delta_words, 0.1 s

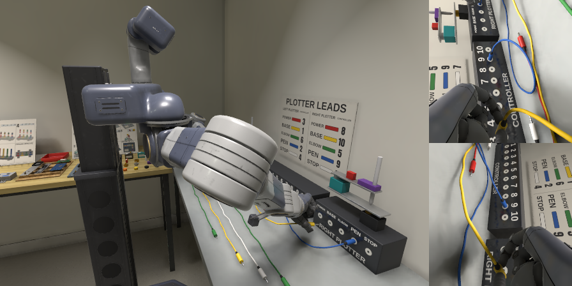R 288 420 570, 65 76 -1, 17 -13 98, 1, tips 18 35 106, 20 57 108, 7 45 63, -11 43 56, -22 42 51. L 162 409 907, 53 68 51, -70 2 71, 1, tips 17 -35 106, 21 -57 109, 7 -45 63, -10 -43 56, -22 -42 50. Base. Camera 486, 0 27 96, 100 1 0

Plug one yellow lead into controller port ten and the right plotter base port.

R right 4 away 3 tipnear 1 ccw 7 close 1t503517490i502483488m500500500r500500500l500500500 L right 22 near 46 cw 8 tipleft 3 close 1t502486492i501515490m500500500r500500500l500500500 B500500500
